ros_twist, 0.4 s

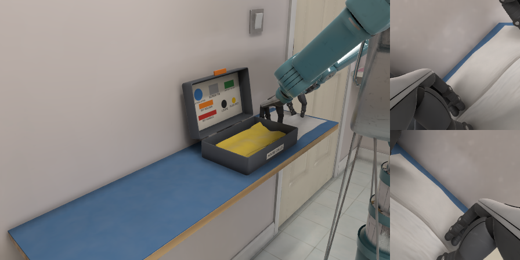R 481 -265 14, 0 0 -100, 100 -4 0, 24, tips 14 9 125, 21 48 125, 4 49 124. L 481 -73 15, 0 0 -100, -100 4 0, 22, tips 15 -10 124, 21 -48 124, 4 -48 125. Base. Camera -131 969 488, 65 -66 -38, -72 -69 -3

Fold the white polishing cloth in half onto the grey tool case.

right_twist: {linear: {x: -0.001, y: -0.002, z: 0.011}, angular: {x: 0.00, y: 0.00, z: 0.00}}
right_gripper: {position: 0.000}
right_thumb: {thumb_x: 0.002, thumb_y: 0.040, thumb_z: -0.010}
right_index: {index_x: -0.002, index_y: -0.020, index_z: -0.011}
right_middle: {middle_x: 0.003, middle_y: -0.017, middle_z: -0.005}
left_twist: {linear: {x: -0.001, y: -0.001, z: 0.011}, angular: {x: 0.00, y: 0.00, z: 0.00}}
left_gripper: {position: 0.000}
left_thumb: {thumb_x: 0.002, thumb_y: -0.053, thumb_z: -0.009}
left_index: {index_x: -0.006, index_y: 0.033, index_z: -0.013}
left_middle: {middle_x: 0.000, middle_y: 0.023, middle_z: -0.008}
cmd_vel: {linear: {x: 0.000, y: 0.000}, angular: {z: 0.000}}
